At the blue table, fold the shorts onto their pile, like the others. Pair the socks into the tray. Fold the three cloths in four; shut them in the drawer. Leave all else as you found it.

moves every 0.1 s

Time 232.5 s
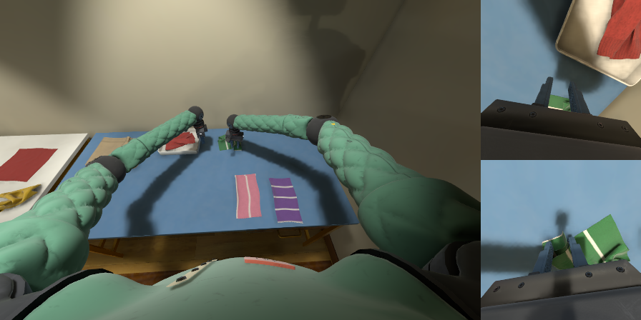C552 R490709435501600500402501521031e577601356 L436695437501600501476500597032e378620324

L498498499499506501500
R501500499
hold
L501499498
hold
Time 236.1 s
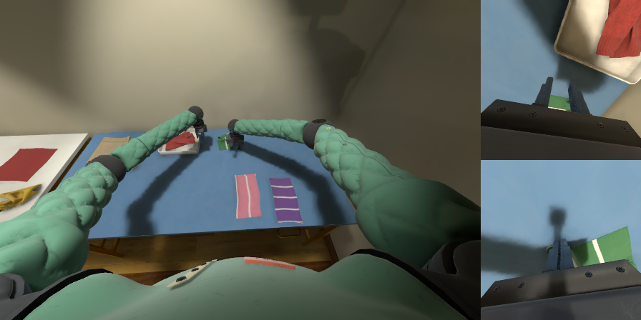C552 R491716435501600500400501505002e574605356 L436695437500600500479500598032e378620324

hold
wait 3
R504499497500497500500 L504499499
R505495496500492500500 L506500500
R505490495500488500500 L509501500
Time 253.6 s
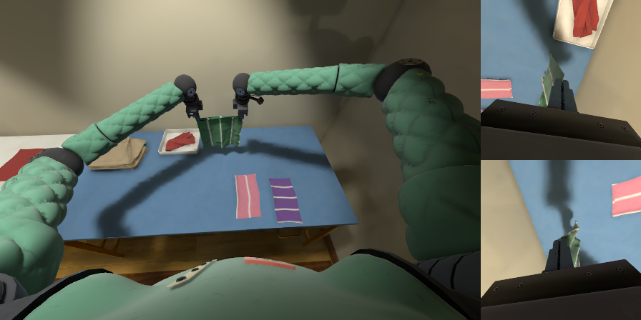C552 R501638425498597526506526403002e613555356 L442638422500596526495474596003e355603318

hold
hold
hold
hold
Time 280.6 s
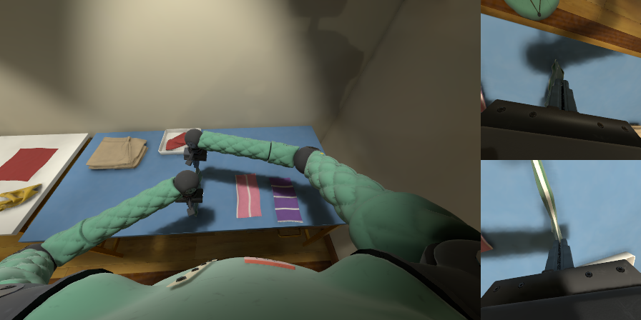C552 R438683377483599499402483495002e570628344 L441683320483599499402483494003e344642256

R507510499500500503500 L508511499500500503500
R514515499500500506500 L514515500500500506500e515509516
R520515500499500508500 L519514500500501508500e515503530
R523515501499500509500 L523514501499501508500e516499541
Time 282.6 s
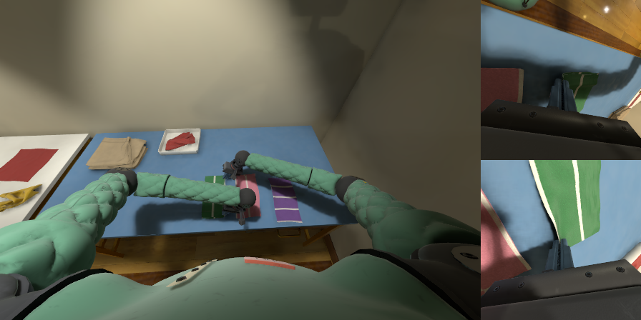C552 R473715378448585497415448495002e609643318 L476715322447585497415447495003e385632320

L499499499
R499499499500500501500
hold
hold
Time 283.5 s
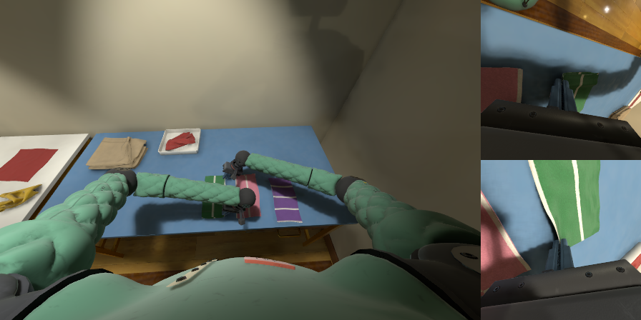C552 R473715378447585497415447495002e610643318 L476715322447585497415447495003e385632320

R500497499500500500510 L500497499500500500510e502495506
R500496499500500500518 L500496499500500500518e503491510
R500495499 L500495500e503489511
R499495499 L499496499e503489510
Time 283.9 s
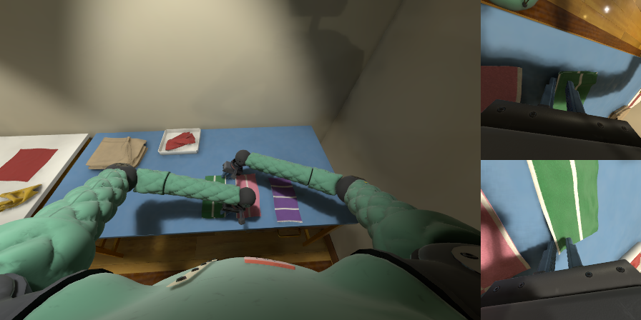C552 R473714378447585497415447495020e610643318 L476714322447585497415447495021e386629323

Le503493507
L500498499
hold
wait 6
R499499498
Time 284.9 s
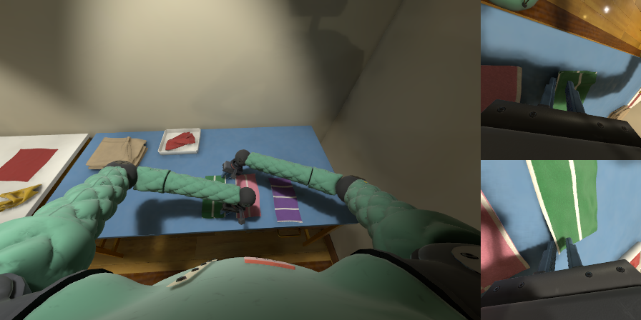C552 R473713378447585497415447495020e610643318 L476714322447585497415447495021e386627325

hold
hold
hold
R508495500 L508495499e511492511
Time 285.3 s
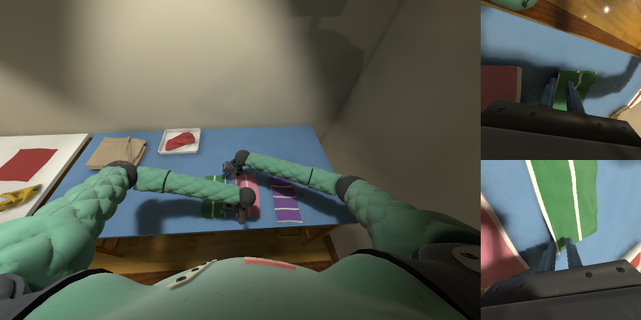C552 R473713378447585497415447495020e610643318 L476713322447585497415447495021e386627325

R518490500500500499503 L517490500500500499503e520483522
R526482501502498495500 L520481503499502495500e517469529
R528476500503495491504 L516474503498505491507e502467522
R523472501504493488500 L509468504498507487500e484470511
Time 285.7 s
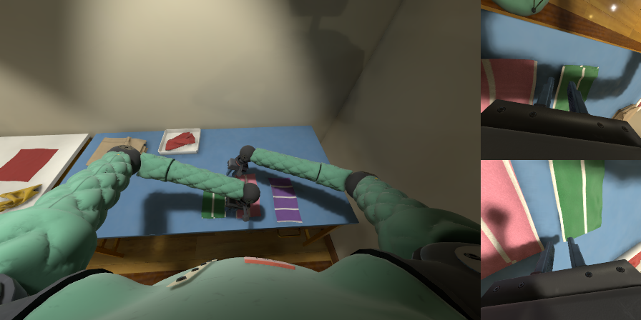C552 R482707378453588497412453491027e617637319 L483707323453588498412453499028e391617334

R518473500504492486500 L501468502497508486500
R515475498504491486500 L495471503497508487500
R518477498505490486500 L492474506498508488504
R521484495505488489500 L488482508499508492500
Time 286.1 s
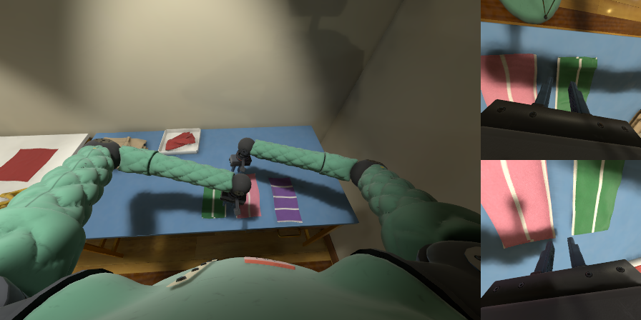C552 R492696378474596499407474474027e621628326 L482693326473596500405473513032e379607333

R522490494506486492503 L483488510499509495500
R523495492506485493500 L478492512500510497500e474478495
R523496492507485494500 L473493515500511498500
R522497492507485494500e512486502 L470494516500512499500
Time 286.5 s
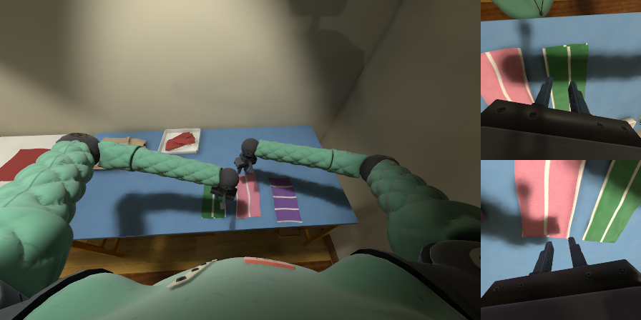C552 R501694376482598503412485455030e626622327 L474691331477597503406477526032e367599331

R522498491506485494500e512486502 L468494517501513499504
R522497492506485494500 L469494516501513498500
R522497492506485494500 L470494516500512498500
R522497492506485494500 L471494516500512498500
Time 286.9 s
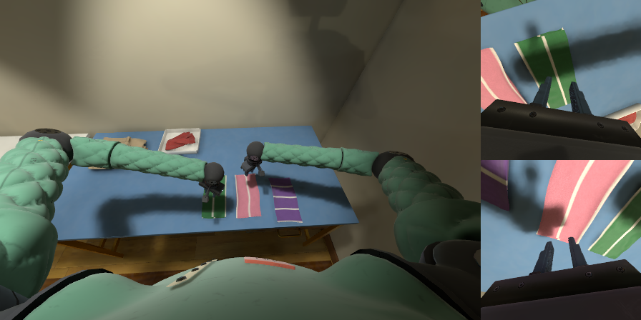C552 R511694373489599509423498436030e634615326 L461689338480598507412479543036e355589325

R522497492507485494500 L470494517501512499500e476478487
R523496492507485495500 L470494516501512499500e477478487
R523497492506485495500 L471493516500512498503e478480485
R523497492506485494500 L471494516500512498500e478481484
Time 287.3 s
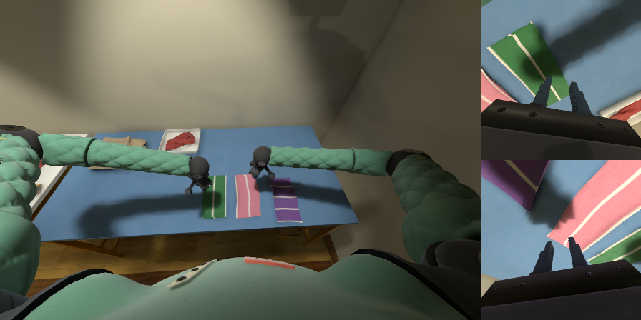C552 R522693369495598518443512419030e641610323 L446686347485598511423481560037e344580318

R521496493506485494500 L471494516501512499505
R521497492507485494500 L470494515501513499500
R522497493507485494500 L471493516501513498500
R522497492506485495500 L471494515500512498500
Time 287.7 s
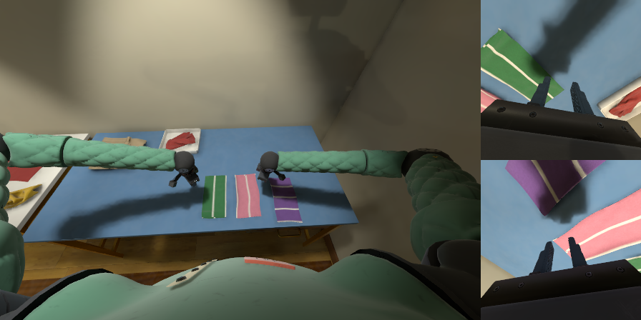C552 R531692367498596527464525410030e648605320 L434684354490598515435482574041e334573310

R522496493506486495500 L471494515500512499500
R522497492506485494500 L471494516501512499500e487486486
R521497493507485494500e514486493 L472494516501512498503e488485487
R522497493507485494500 L471493516500512498500
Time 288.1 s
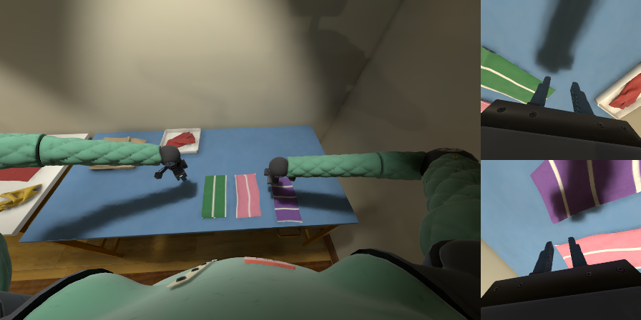C552 R541691364499593536488536408030e656599315 L421682362495599517450483585043e327566302

R521496492506486495500 L472493514500512498504
R517497493505489496500 L478495511501509499500
R512497495504492497500 L484496508501506499500
R506498498502495498500 L492497505500504500500
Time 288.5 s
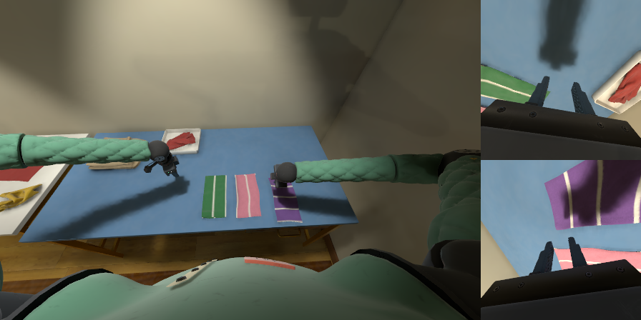C552 R547690362498591542504542410030e662595310 L412680367499598517460484590045e322563296

hold
hold
R501499499
hold
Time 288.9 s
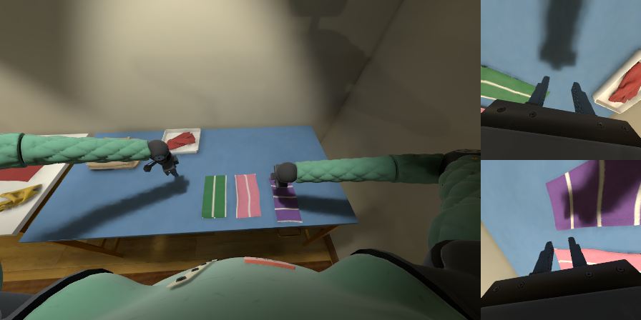C552 R547690362498591542505542409030e662595310 L412680367499599517461484591045e322562295

L500498498
R501499498 L500498498
R502499499 L501498497
L501498498
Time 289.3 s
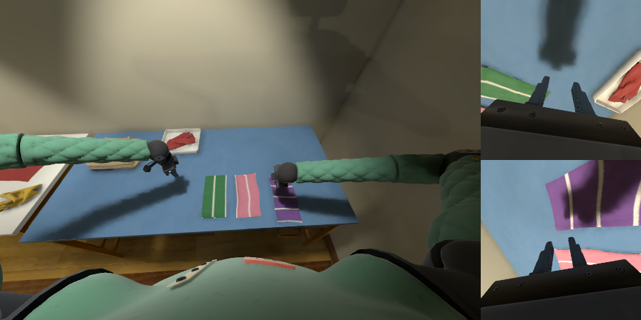C552 R548690362498591542505542409030e662595309 L412680367499599517461484591045e322562295

hold
hold
hold
B497500500
B489499500
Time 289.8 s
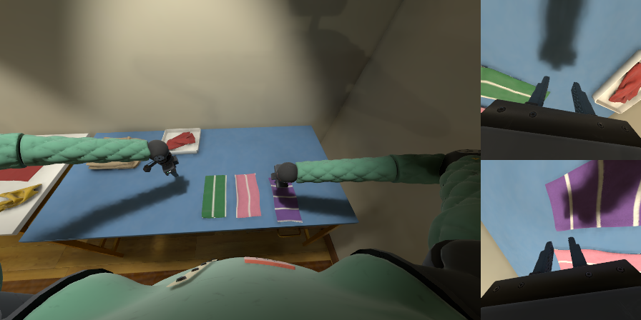C552 R548690361498591542505542409030e663594309 L412680366499599517461484591045e322562295

B477499499
B465500499
B453500499
B446500499
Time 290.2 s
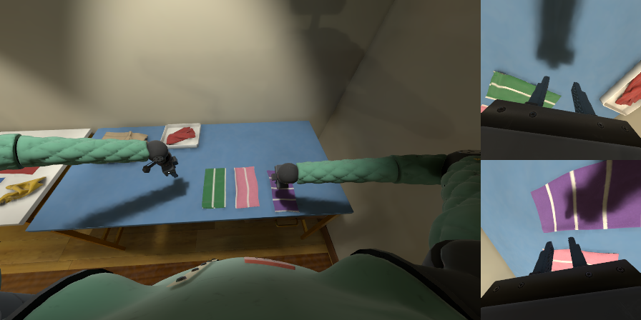C552 R548690359498591542505542409030e663594306 L412680364499599517461484591045e321562291

B439500498
B437500498
B436499498
B438499498
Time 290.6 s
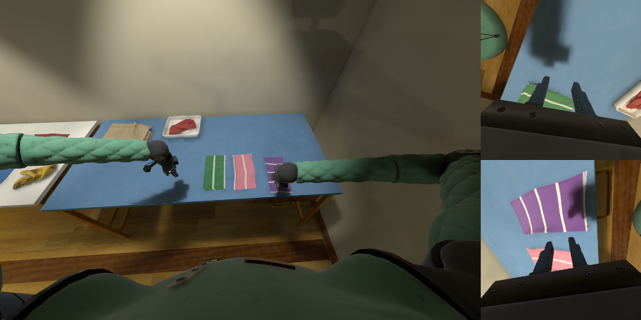C552 R548690362498591542505542410030e662595314 L412680367499598517461484591045e322562299

B443500499
B449500499
B458500499
B468500499
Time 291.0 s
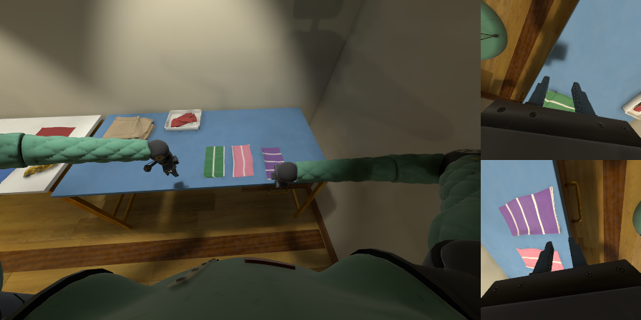C552 R547690363498591542505542410030e662595313 L412680368499598517461484591045e322563299

B481500499
hold
hold
hold
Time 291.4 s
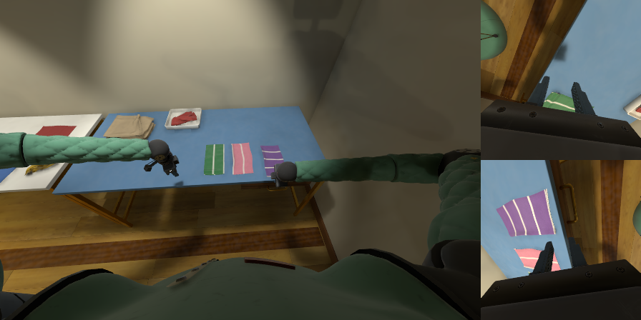C552 R547691363498591542505542409030e662595310 L412681368499599517461484591045e323563296

hold
hold
hold
hold
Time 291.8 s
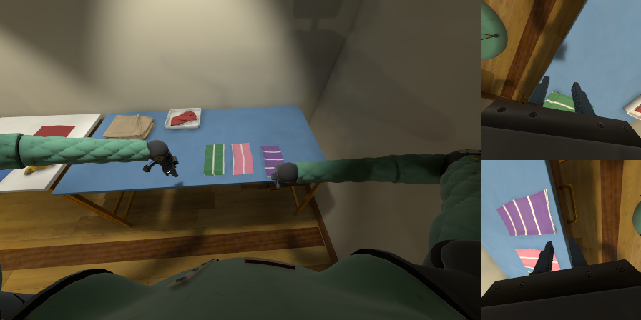C552 R548690361498591542505542410030e663594309 L412680366499598517461484591045e322562295

hold
hold
hold
R500499499
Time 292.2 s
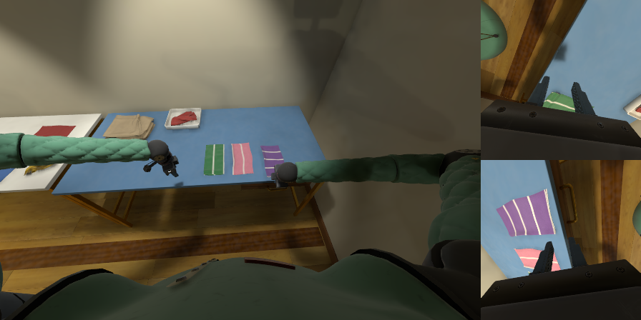C552 R547690362498591542505542409030e662594309 L412680367499599517461484591045e322562295

Re499510495
Re501518488
Re500520487
Re499519488
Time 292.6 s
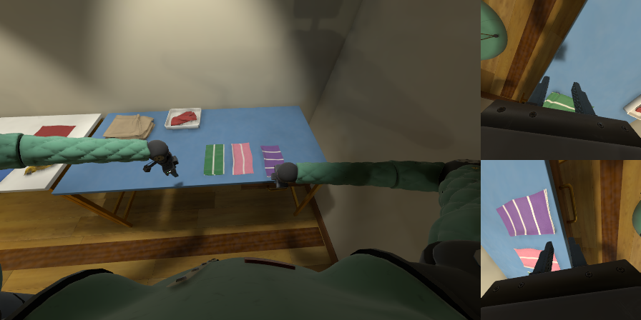C552 R547690362498591542505542409030e663600305 L412680367499598517461484591045e322562295

Re499519488
Re498519488
Re498520487
Re497520487
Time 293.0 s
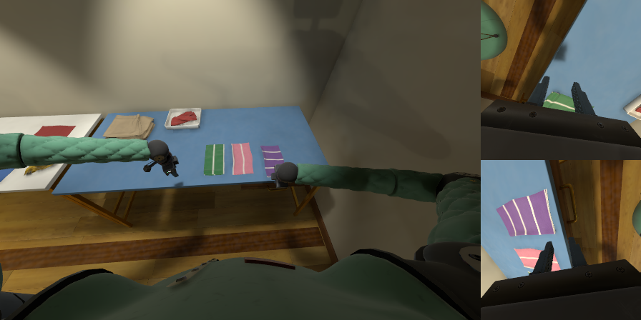C552 R547690362498591542505542409030e664608298 L412680367499599517461484591045e322562295

Re497520486
Re496519487
Re496520487
Re495521486
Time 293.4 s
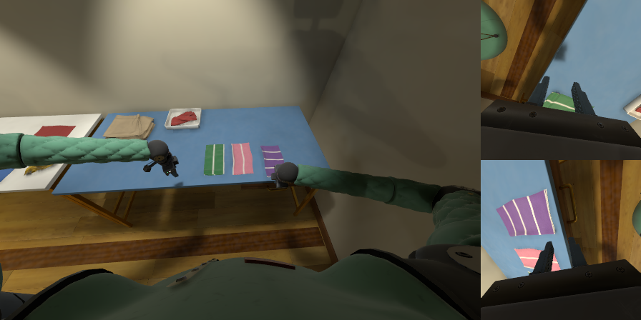C552 R547690362498591542505542409030e663615292 L412680367499599517461484591045e322562295

Re494521486
Re493520486
Re493521486
Re492521486
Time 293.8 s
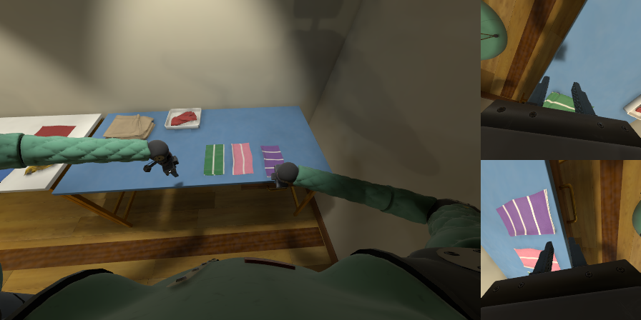C552 R547690362498591542505542409030e661624284 L412680367499599517461484591045e322562295

Re491522485
Re490522484
Re489523484
Re488522485
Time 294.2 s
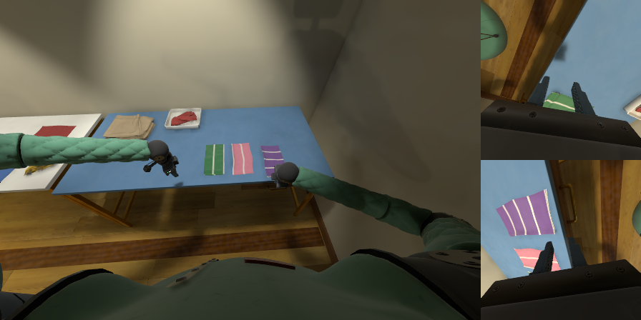C552 R547690362498591542505542409030e658632277 L412680367499599517461484591045e322562295

Re488521486
hold
hold
hold
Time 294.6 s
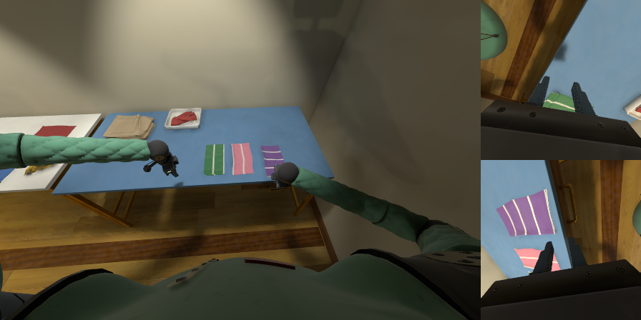C552 R547690362498591542505542409030e656637273 L412680367499599517461484591045e322562296

R503506497503500500500
R507514495506500501500
R511523492509500501500
R512527491511499501500
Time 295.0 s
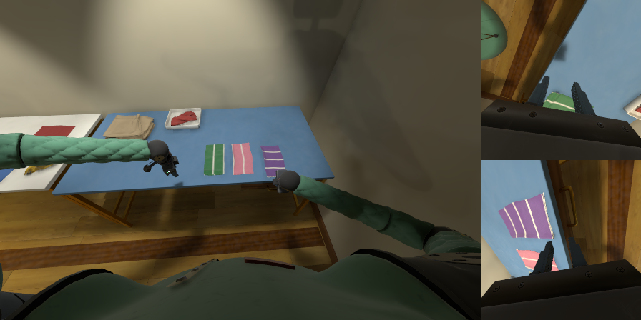C552 R550698360497586551505551414030e658637267 L412680367499599517461484591045e322562295

R513531489512499501500
R514532490513499501500
R512532492513500501500
R511533493513500501500
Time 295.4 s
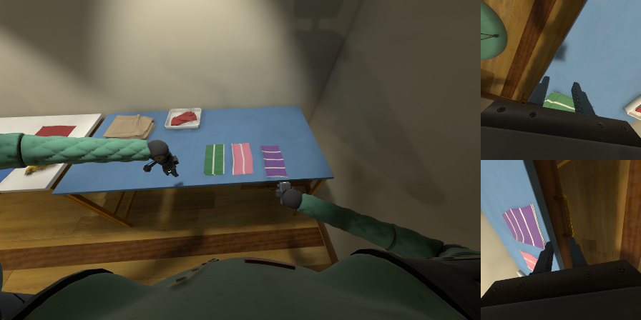C552 R556712357496575566504566425030e660638255 L412680367499599517461484591045e322562296

R510533496513500501500
R510531498513500501500
R508527498511500500500
R505519498507500500500
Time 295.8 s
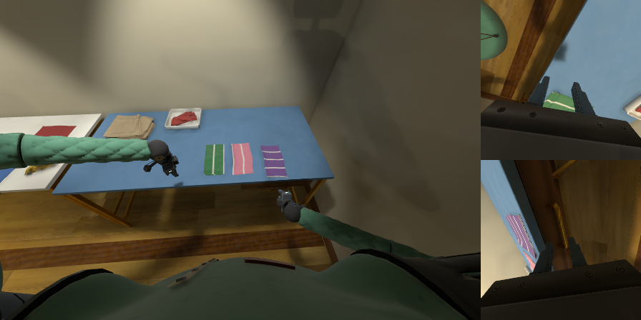C552 R559725356495563577504577437030e657644244 L412680367499599517461484591045e322563296

R503510499504500500500
hold
hold
hold
hold
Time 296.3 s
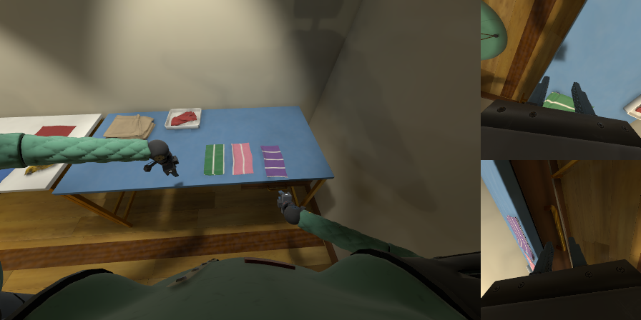C552 R560726356495562579504579439030e656645242 L412680367499599517461484591045e322563296

hold
R499498500
hold
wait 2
R501501503
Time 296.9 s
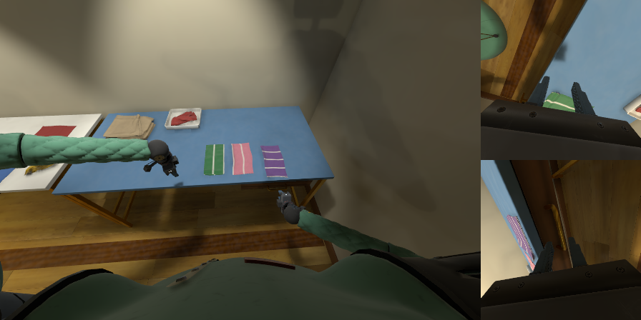C552 R559726356495562579504579439030e655646242 L412680367499599517461484591045e322563296

R501504508
R501507512
R502510515
R502511516
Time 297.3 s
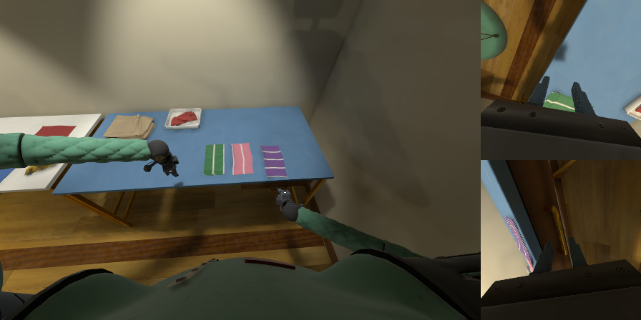C552 R560730362495562579504579439030e653648245 L412680367499599517461484591045e322563296

R500511516
R499511516
R500511515
R500509512
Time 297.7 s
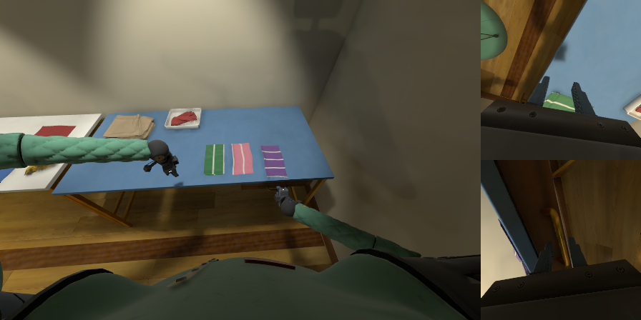C552 R560735369495562579504579439030e649651248 L412680367499599517461484591045e322562296

R499506508
R500503504
hold
hold
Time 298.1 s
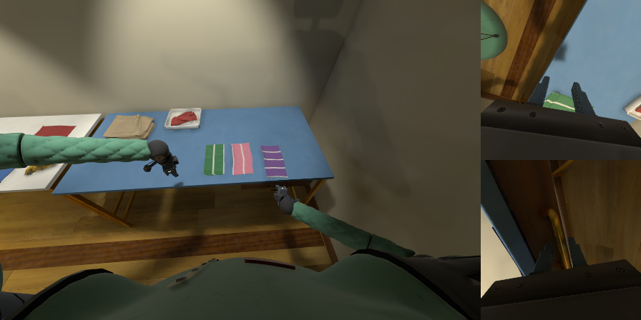C552 R559737371495562579504579439030e647652250 L412680367499599517461484591045e322562296

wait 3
R501499499
hold
hold
R501499499
hold
R501499499500500500493
hold
R500499499
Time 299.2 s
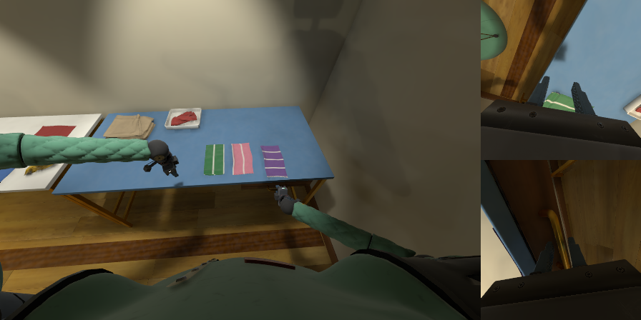C552 R560737371495562579504579438023e648652250 L412680367499599517461484591045e322562296

hold
R500499499500500500491
hold
R501499499500500500493
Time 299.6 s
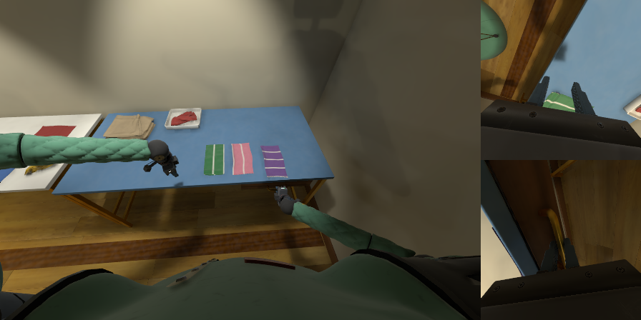C552 R559737371495562578504579438012e647652250 L412680367499599517461484591045e322562296

hold
R501498500500500501494
R501498500500500501494
R501498500501500500494
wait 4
R501498497
R501498495
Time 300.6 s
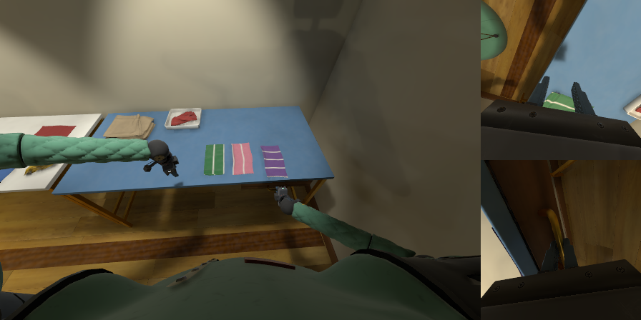C552 R559737371495562579505579439012e648652249 L412680367499599517461484591045e322562296

R501498490
R502498485
R502498482
R502498481
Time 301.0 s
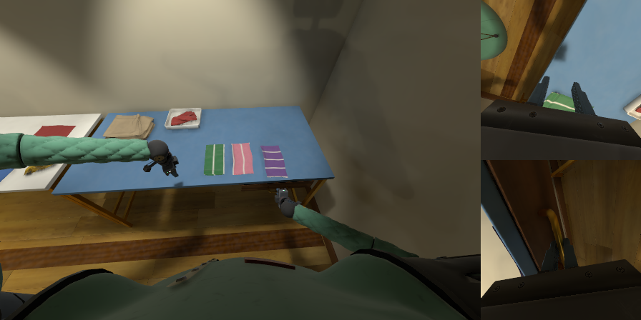C552 R560737367495561579505579439012e648652246 L412680367499599517461484591045e322562295

R502498482e504497497
R502498482
R502498485
R501498487
